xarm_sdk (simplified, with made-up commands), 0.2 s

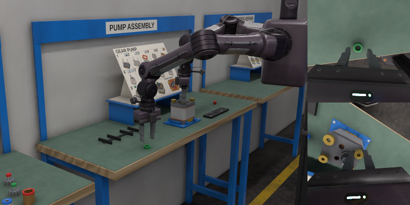R 508 49 983, 0 0 -100, -38 92 0, 24. L 523 406 898, 0 0 -100, -42 -91 0, 43. Base. Camera -177 1721 1444, 44 -86 -26, -89 -46 1
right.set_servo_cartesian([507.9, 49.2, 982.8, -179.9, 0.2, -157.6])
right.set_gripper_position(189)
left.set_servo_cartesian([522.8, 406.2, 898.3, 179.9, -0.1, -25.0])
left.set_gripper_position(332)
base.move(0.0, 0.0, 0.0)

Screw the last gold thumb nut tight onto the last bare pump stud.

right.set_servo_cartesian([507.5, 49.5, 982.1, -179.9, 0.1, -173.6])
right.set_gripper_position(305)
left.set_servo_cartesian([522.5, 406.0, 898.4, 179.9, -0.1, -25.0])
